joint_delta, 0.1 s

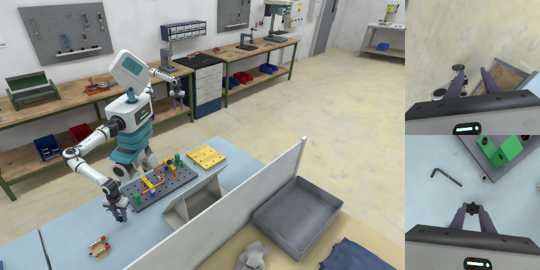R joints 79 97 -92 87 -88 77 -110, 318 -624 45, 0 0 -100, 99 16 0, 35. L joints 50 132 -53 132 113 -77 106, 201 470 183, 0 0 -100, 98 17 0, 50. Torso joints 360. Base. Camera 1021 -1233 1147, -27 78 -56, 95 32 -2

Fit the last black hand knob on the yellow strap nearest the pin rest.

R523514562558490585484465 B500500500
